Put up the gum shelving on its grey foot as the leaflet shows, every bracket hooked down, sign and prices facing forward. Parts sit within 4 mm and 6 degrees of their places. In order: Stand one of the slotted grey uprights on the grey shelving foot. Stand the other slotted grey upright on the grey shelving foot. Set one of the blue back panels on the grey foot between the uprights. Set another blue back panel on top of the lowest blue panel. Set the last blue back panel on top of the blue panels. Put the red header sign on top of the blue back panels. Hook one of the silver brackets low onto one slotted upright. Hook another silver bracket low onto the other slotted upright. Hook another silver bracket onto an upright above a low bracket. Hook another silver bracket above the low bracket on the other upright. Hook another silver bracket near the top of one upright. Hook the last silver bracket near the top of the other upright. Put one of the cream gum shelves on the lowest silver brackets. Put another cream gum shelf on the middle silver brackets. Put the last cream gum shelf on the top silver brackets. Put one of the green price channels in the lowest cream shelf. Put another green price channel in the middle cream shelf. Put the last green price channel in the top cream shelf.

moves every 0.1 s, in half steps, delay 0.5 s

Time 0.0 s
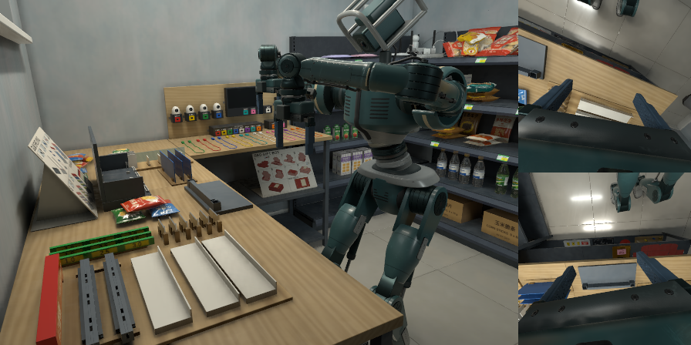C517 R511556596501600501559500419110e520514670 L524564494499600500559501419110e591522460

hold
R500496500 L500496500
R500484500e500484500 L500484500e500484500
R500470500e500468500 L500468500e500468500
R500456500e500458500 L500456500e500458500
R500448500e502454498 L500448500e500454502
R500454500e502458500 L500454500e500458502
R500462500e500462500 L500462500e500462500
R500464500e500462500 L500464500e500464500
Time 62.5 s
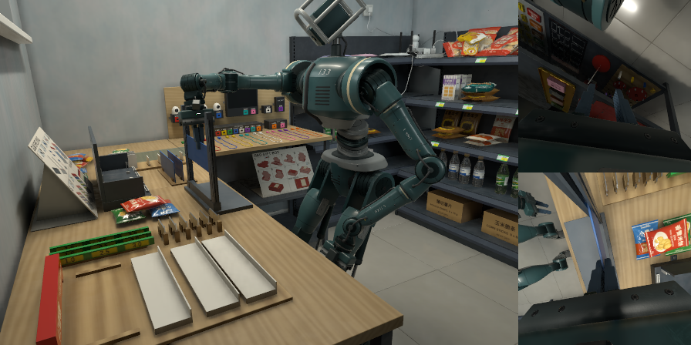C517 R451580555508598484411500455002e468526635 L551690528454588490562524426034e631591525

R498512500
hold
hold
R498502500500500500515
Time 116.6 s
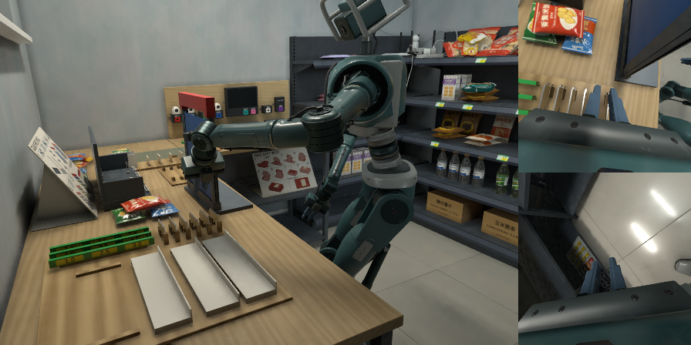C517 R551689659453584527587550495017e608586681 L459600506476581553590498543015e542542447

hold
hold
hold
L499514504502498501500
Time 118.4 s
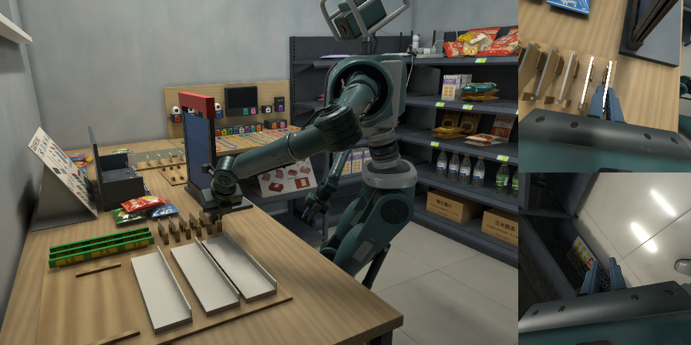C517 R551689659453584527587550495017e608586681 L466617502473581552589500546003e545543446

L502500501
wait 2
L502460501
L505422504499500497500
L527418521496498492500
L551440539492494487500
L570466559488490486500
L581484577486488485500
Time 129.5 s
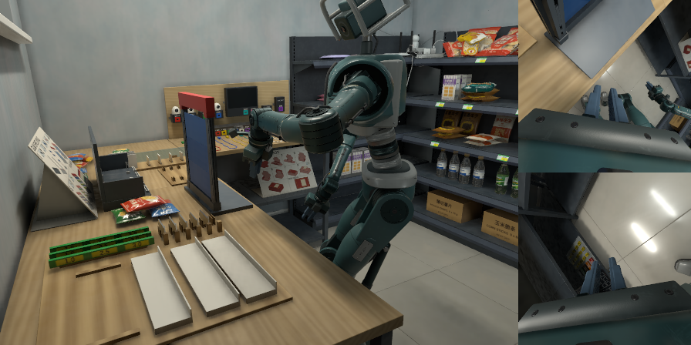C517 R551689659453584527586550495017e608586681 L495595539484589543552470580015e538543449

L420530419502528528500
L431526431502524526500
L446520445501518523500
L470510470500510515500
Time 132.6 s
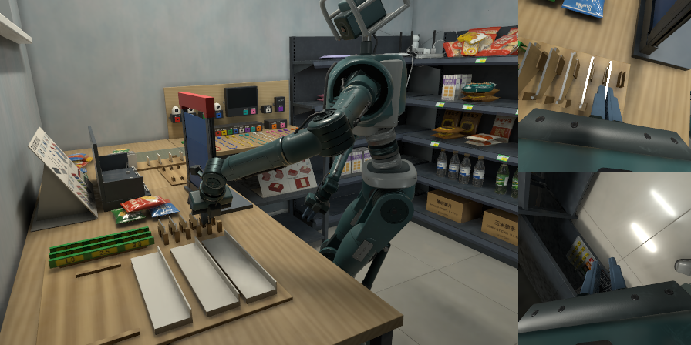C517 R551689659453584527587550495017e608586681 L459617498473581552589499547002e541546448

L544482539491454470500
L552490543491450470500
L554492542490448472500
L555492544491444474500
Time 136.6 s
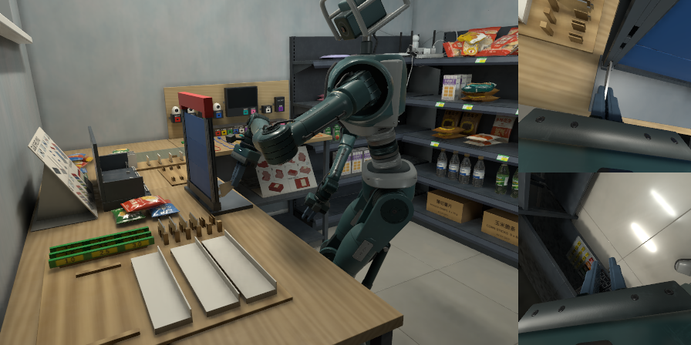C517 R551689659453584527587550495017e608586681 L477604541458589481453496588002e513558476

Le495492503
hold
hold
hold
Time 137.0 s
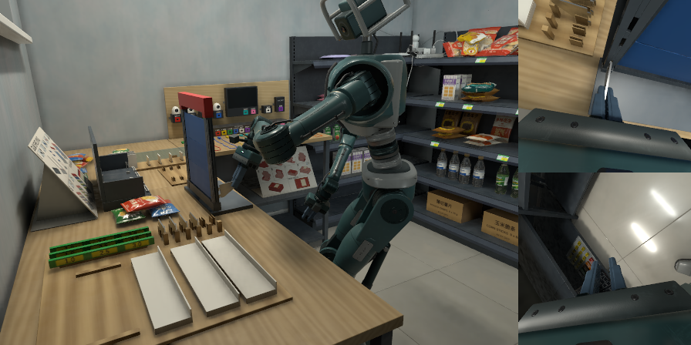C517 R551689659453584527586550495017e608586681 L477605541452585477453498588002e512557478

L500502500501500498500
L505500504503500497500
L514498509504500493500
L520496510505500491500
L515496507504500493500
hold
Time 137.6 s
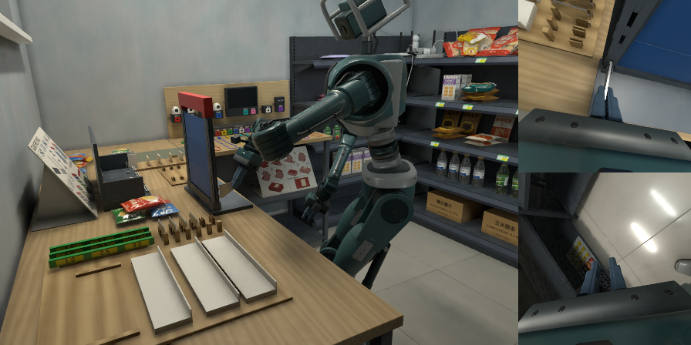C517 R551689659453584527587550495017e608586681 L477606541451584476453498588002e511556479

L500500500
hold
hold
hold
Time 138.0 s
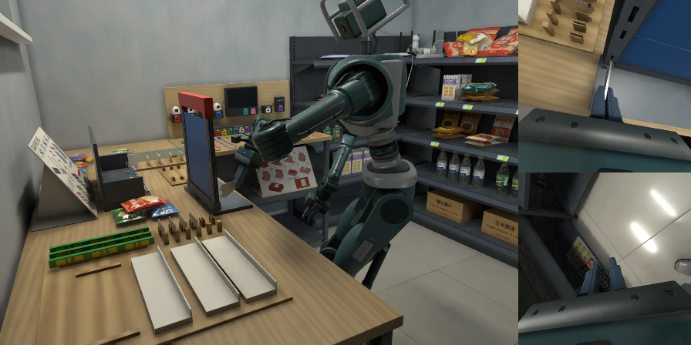C517 R551689659453584527587550495017e608586681 L479605542455587478453498588002e511556479

L490500499504500495500
L480500498507500492500
L482500497
L490500497503500499500
L497500497
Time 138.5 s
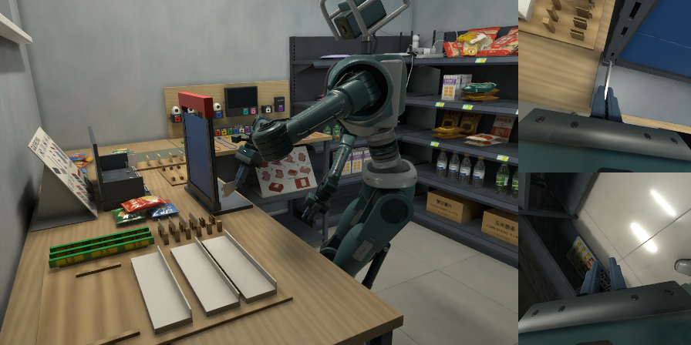C517 R551689659453584527587550495017e608586681 L480605542456587479453498588002e511556479

hold
L501500496
L501500496
L501500496
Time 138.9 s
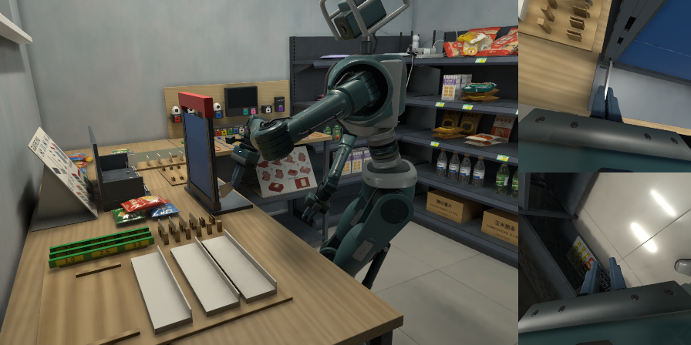C517 R551689659453584527587550495017e608586681 L477605542460590482453497588002e511555478

L501500496
L501500496
L501500496
L501498496
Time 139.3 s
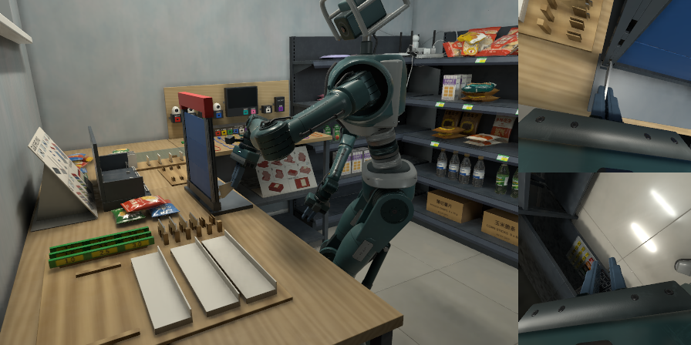C517 R551689659453584527587550495017e608586681 L477605541460590482453497588002e512555477

L501494496
L499492497
L497492497
L496494499
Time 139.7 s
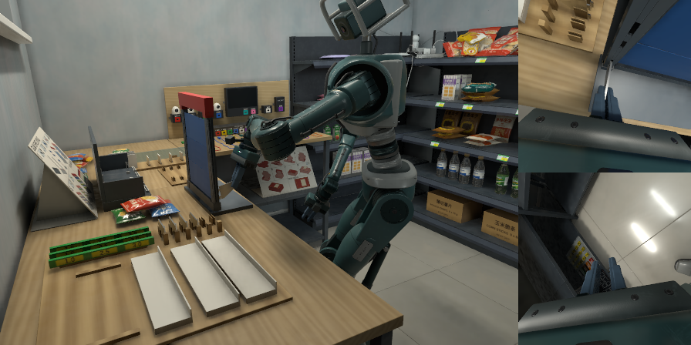C517 R551689659453584527587550495017e608586681 L477605541460590482453496588002e512555476

L496496499
L498500499497500503500
L496504499496500507500
L497506501493500510500
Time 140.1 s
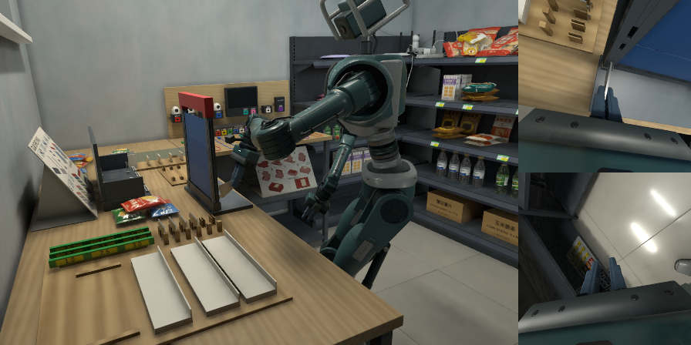C517 R551689659453584527587550495017e608586681 L477604540460590482453496588002e512555476

L497508501491500510500
L499508502493500508500
L500506500496500505500
hold
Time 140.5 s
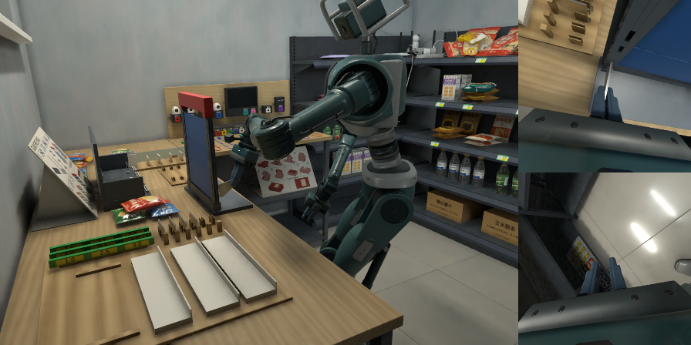C517 R551689659453584527587550495017e608586681 L476604540458588481453497588002e512555476

hold
hold
L496502499499500502500
L493502496497500503500
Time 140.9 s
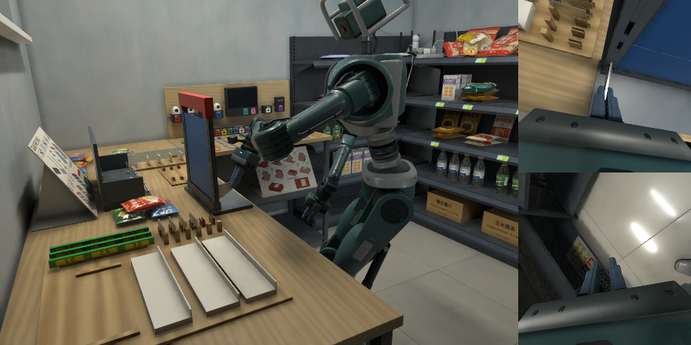C517 R551689659453584527587550495017e608586681 L476605540453585476453498588002e511556478

L495502496497500503500
L496502499
L496504499
L498506499
L499506497
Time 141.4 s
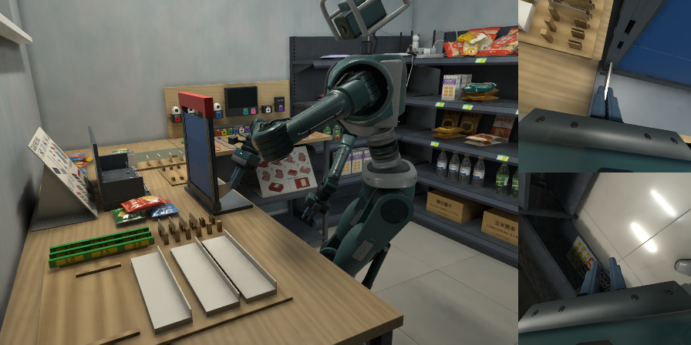C517 R551689659453584527587550495017e608586681 L475606540451584476453499588002e511556479

L499504497499500502500
L499504497
hold
hold
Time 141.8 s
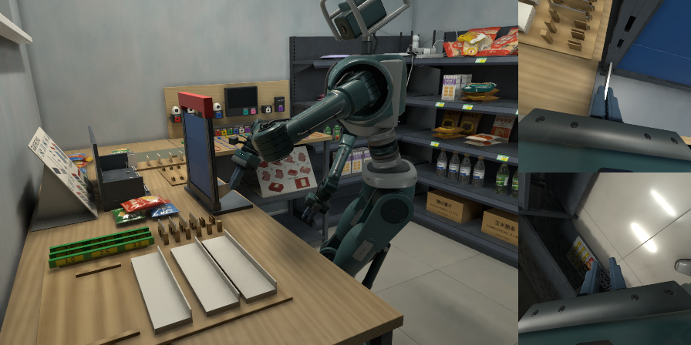C517 R551689659453584527587550495017e608586681 L475607540451583475453499588002e511557479

L498502499
hold
hold
L500506500
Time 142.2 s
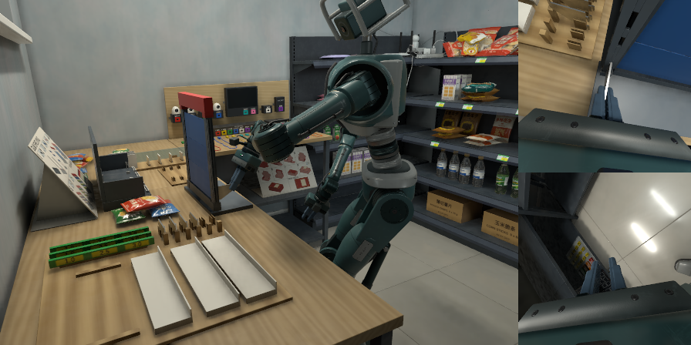C517 R551689659453584527587550495017e608586681 L475607540450583475453499588002e511557479

L502510501
hold
L502506501500500500500
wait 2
L500504500501500498513
hold
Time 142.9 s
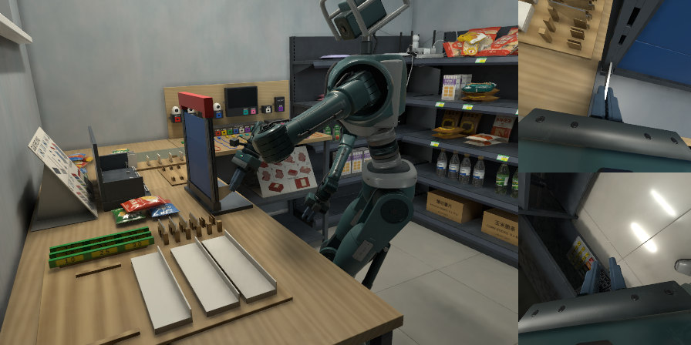C517 R551689659453584527587550495017e608586681 L475608540449582474453499588002e511557479

L500504500
hold
hold
hold
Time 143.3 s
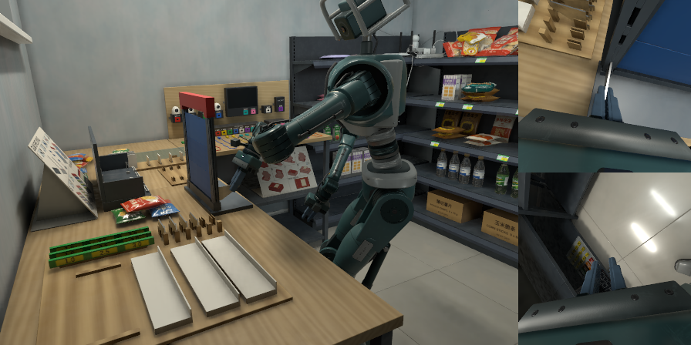C517 R551689659453584527587550495017e608586681 L475608540449582474453498588002e511558480

L513480506e491482503
L524462512e481466507
L527452515e478460510
L526454512501502498500e484464505
L520458496507514492500e505460470
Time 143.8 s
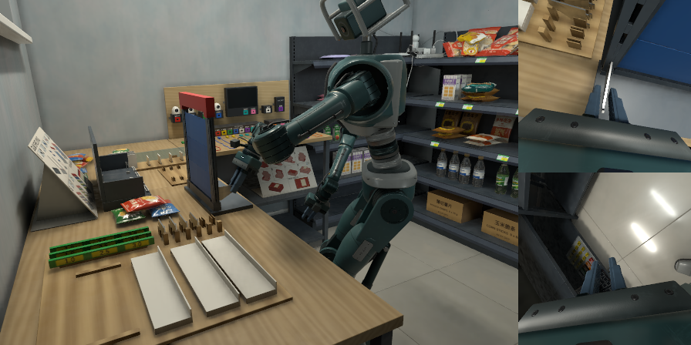C517 R551689659453584527587550495017e608586681 L475609540449582474453499588015e511558480

L511466472510528486500e534462431
L495482442510544480500
L479500425508554480500
L470508420508560481500
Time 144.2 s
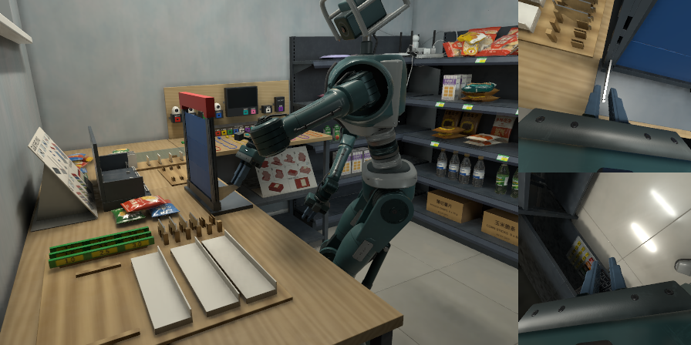C517 R551690659453584527587550495017e608586681 L479602542449582474453498588015e508552481

L464512426505562485500
L458514433503562490500
L454516438502564494500
L452518439504564499500
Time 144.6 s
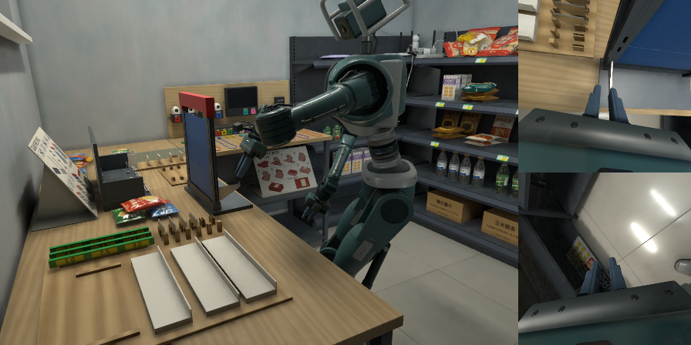C517 R551689659453584527587550495017e608586681 L481595534455589492476497597015e520542461

L451520441508564502500
L451522443508562509500
L454524446508560513500
L456526445509558518500
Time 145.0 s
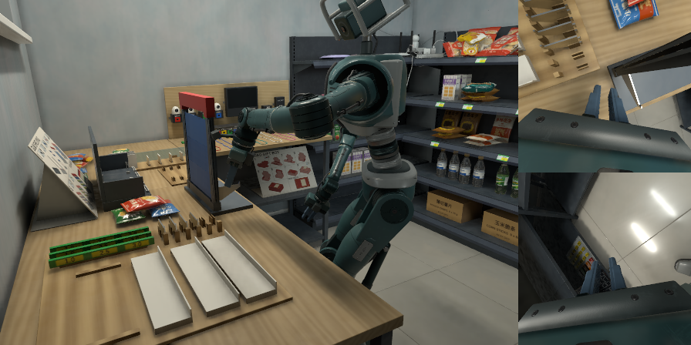C517 R551689659453584527587550495017e608586681 L474597521463592511515494599015e533537451

L458528447510556522500
L466526456510546522500
L477522468507532519500
L487512481505518512500
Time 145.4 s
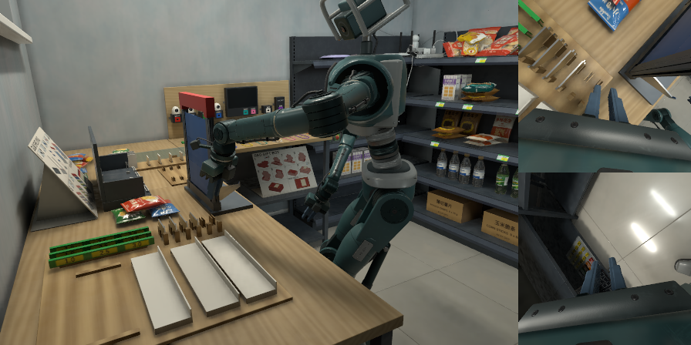C517 R551689659453584527587550495017e608586681 L462602507472590532562491578015e538536448

hold
hold
hold
L502516501
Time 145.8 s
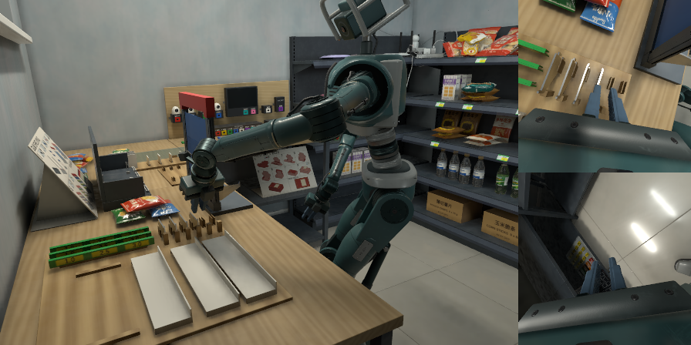C517 R551689659453584527587550495017e608586681 L453608496474583549586497551015e537539449

L501532503
L501538503502500501500
L499534502
L500520500
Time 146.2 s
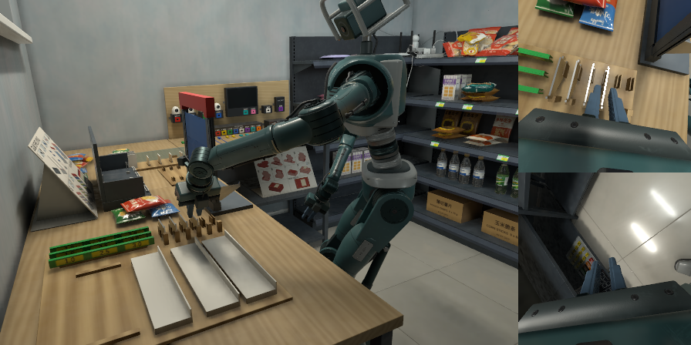C517 R551689659453584527587550495017e608586681 L452609495474582551589500546015e536540449

hold
hold
L500500500500500500485
hold
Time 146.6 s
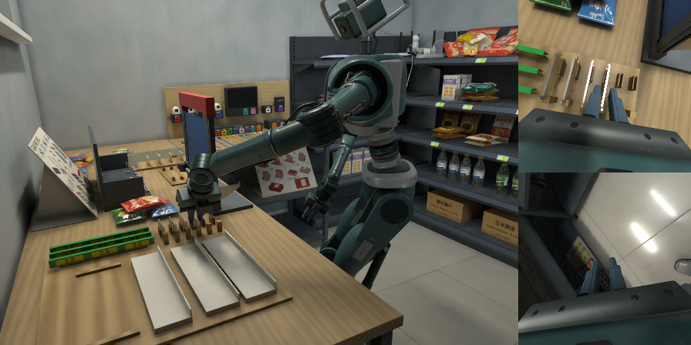C517 R551689659453584527587550495017e608586681 L453615495474581552589499546015e535543450

hold
hold
hold
hold
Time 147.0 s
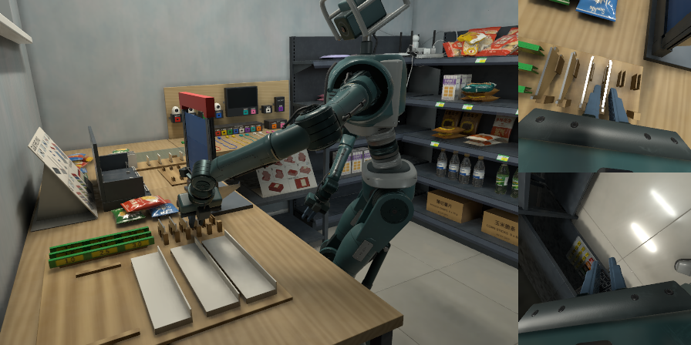C517 R551689659453584527587550495017e608586681 L453617495473581552589500546015e535543451

L499458502
L505420504
L529412515495498494500
L555430532491496489500
L578448547487494488500
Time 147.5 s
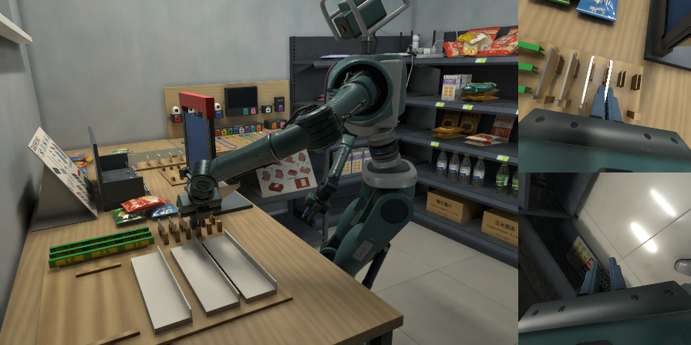C517 R551689659453584527587550495017e608586681 L452617495473581552589500546002e535543451

L595460559485492487500
L598466568485490489500
L592466575486488491500
L578468587489486496500
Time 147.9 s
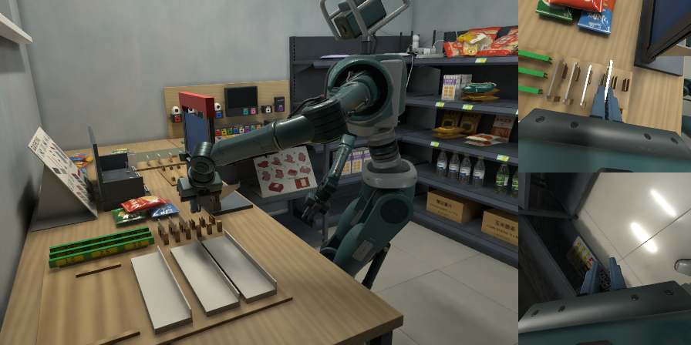C517 R551689659453584527587550495017e608586681 L457602497475583550588499547002e541536447

L559468600492484500500
L532472613497478501500e427518532
L505478619499472502500e398524552
L482486620501466498500e380530576
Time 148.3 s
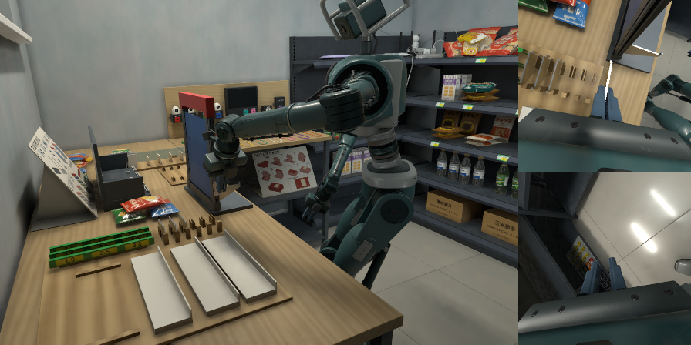C517 R551689659453584527587550495017e608586681 L476594510479590538585498553002e547532444

L463492618502460494500e377530598
L452496613499456496500e384522617
L447500611499454497500e399518630
L443500610496450501500e413510638
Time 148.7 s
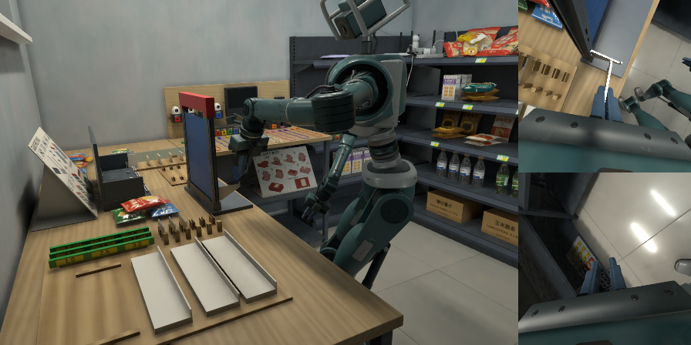C517 R551689659453584527587550495017e608586681 L487587531474592530576501565002e533536450

L442500607495448503500
L438500604494444505500
L437502602494440505500
L436502593496440507500
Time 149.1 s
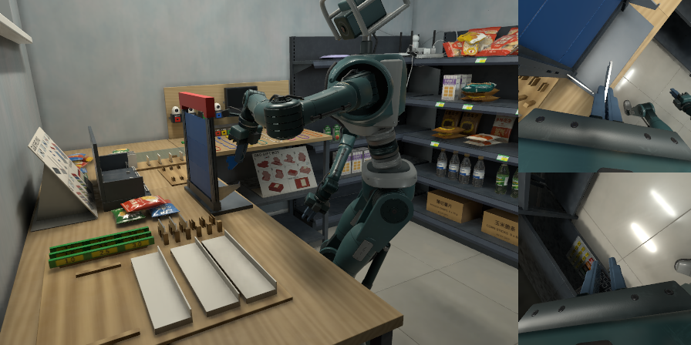C517 R551690659453584527587550495017e608586681 L479586556469593521554499584002e509541475

L435500587498440512500
L439498575500442513500
L444498566502444513500
L455498551504454514500
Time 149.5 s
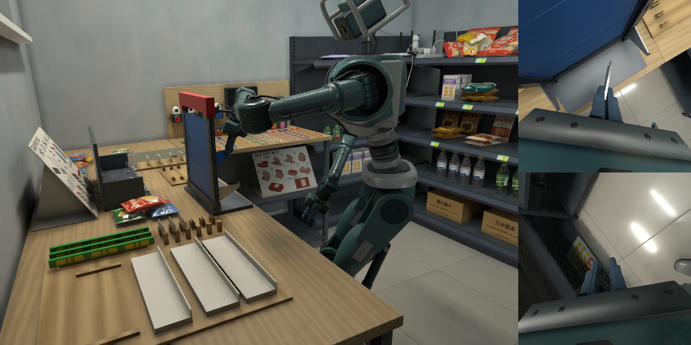C517 R551689659453584527587550495017e608586681 L467586579463593503517503599002e497541508

L468498534505468512500
L481498515505484506500
hold
hold
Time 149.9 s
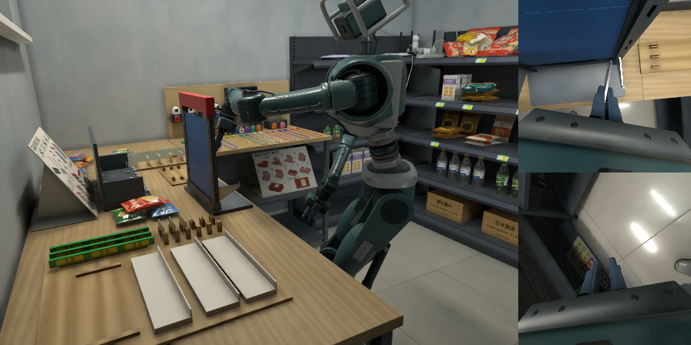C517 R551689659453584527587550495017e608586681 L455586596460591486478505597002e498540531

L500500500500500500500
hold
hold
L494496498504498501500
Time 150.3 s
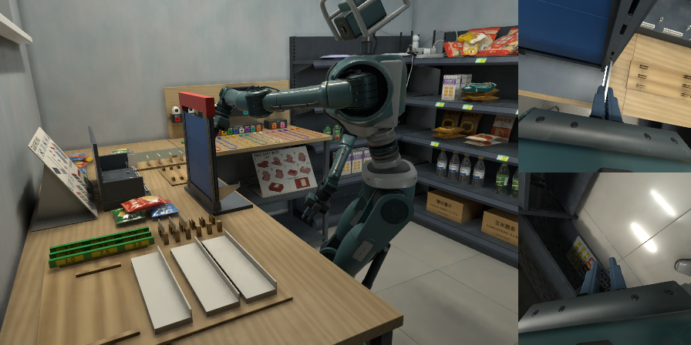C517 R551689659453584527587550495017e608586681 L449586604459588478454500589002e503538547

L489494496508498500500
L489494496506498500500
L491498495
hold
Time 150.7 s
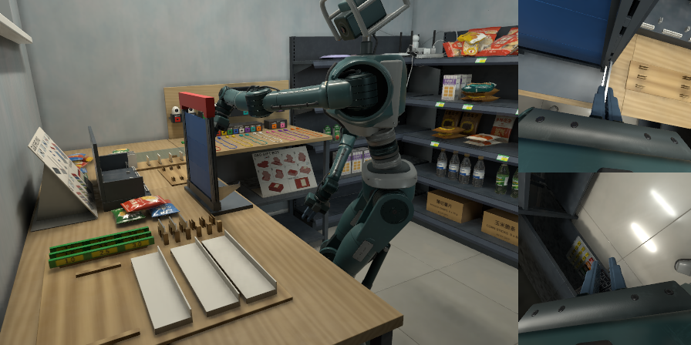C517 R551689659453584527587550495017e608586681 L448585604459589478453500588002e503538547

L499500496
hold
L501500496
L501498496
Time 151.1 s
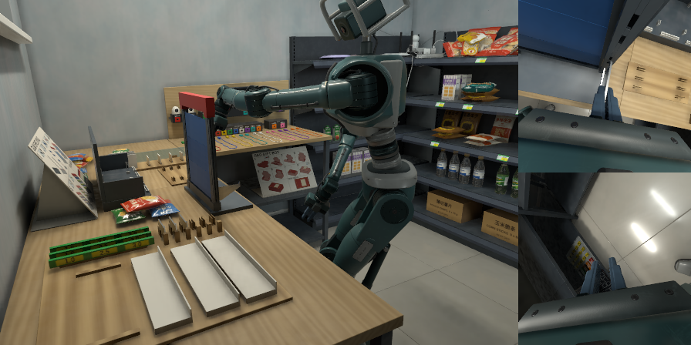C517 R551689659453584527587550495017e608586681 L447585603459589481452497588002e502538546

L501496496
L499494497
L496494499
L496494499
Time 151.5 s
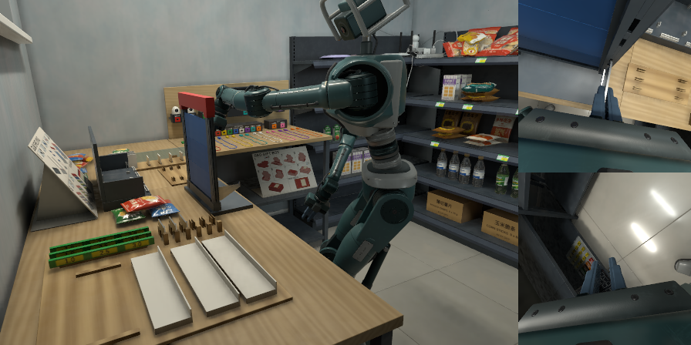C517 R551689659453584527587550495017e608586681 L446584603459589481452497588002e502538545

L498496499
L498498499497500503500
L498502499494500506500
L497506501493500510500
